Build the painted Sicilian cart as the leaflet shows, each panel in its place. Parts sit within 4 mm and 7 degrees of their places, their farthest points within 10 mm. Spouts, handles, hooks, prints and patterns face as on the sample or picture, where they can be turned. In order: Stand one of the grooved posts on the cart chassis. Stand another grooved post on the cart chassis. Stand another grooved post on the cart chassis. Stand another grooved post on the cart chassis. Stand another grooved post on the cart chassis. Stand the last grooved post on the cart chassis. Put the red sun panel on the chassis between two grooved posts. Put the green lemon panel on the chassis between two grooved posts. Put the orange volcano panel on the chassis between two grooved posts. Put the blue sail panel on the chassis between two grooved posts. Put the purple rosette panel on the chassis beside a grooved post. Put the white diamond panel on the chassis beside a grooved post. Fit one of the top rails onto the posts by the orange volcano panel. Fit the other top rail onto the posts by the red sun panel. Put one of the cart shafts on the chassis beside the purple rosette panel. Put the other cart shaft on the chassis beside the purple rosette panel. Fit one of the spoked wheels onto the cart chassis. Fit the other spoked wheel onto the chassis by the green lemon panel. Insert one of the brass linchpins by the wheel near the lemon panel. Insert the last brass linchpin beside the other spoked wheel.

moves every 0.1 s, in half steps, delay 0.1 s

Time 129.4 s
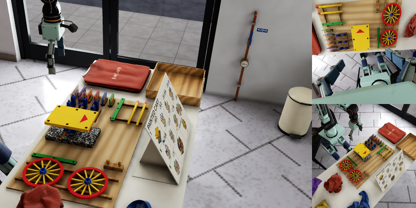C534 R416670560501600500499500400138e329592552

hold
B500501500
B501503499
B501507498
B502511497
B502514496
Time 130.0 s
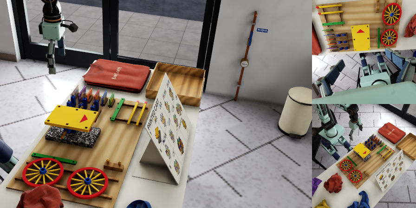C534 R416670562501600500499500400138e329592554

B503517495
B504521494
B504524494
B504526493
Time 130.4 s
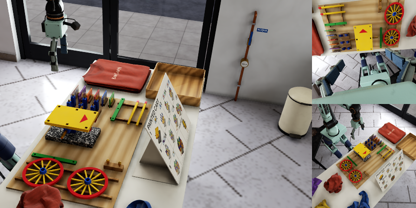C534 R418670568501600500497500400138e331592563

B505529492
B506531491
B506533491
B506535490
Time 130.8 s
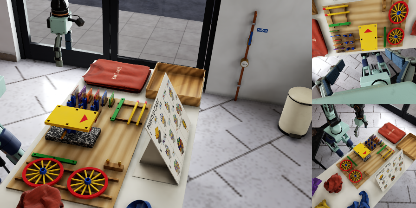C534 R420670577501600500495500400138e333592572

B506537489
B507537489
B507538490
B507539490
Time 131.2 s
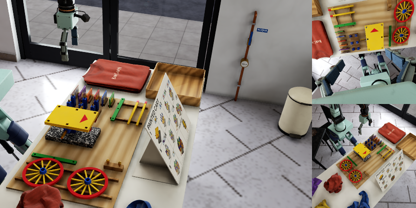C534 R424670589501600500492500400138e336592587

B507539489
B507539488
B506538489
B506538490
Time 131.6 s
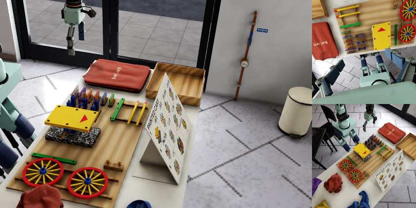C534 R429670603501600500488500401138e342592606

B507537490
B507535490
B506533491
B505531491
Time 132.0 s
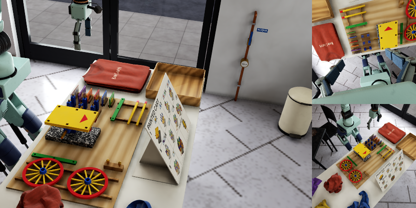C534 R433670614501600500486500401138e345592618

B505529492
B505527492
B504525493
B503521494
